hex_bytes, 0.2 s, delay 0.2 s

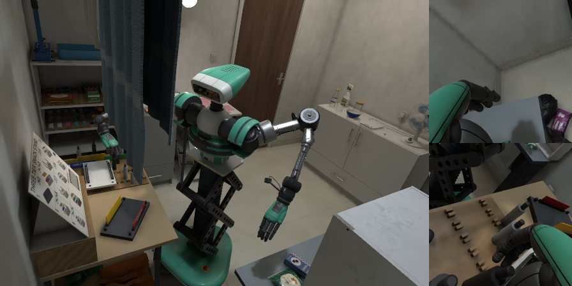R -483 907 1392, -1 100 0, 82 1 -58, 33, tips 15 23 124, 24 72 125, 6 70 125, -10 40 66, -21 39 59. L 346 863 880, 3 100 4, 64 -5 77, 96, tips 15 12 123, 21 -106 124, 4 -106 125, -13 -107 122, -28 -104 102. Base. Camera 1014, 6 47 88, 99 -13 0

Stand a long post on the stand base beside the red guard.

8027FD80C800800800CAF80181B8008007F28008007D2800800800800800800800800800800800800800000800800800800800800800800800800800800800800800800800800
